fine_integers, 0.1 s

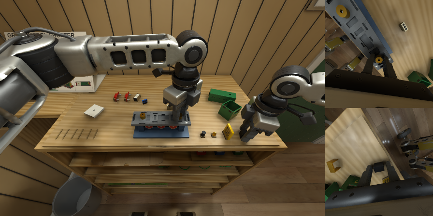R 359 -289 31, 0 0 -100, -94 35 0, 40. L 389 -57 92, 0 0 -100, 69 -73 0, 26. Base. Head 0 45. Camera 121 0 393, 71 0 -71, 0 -100 0
35872,-28933,3101,-17971,25763,70,3970,38899,-5750,9237,-29180,-11625,40,2584,0,0,0,5,7852

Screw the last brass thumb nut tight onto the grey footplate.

35876,-28929,3096,-17974,25763,71,3970,38898,-5748,9237,-26935,-16167,41,2584,-1,2,2,7,7853
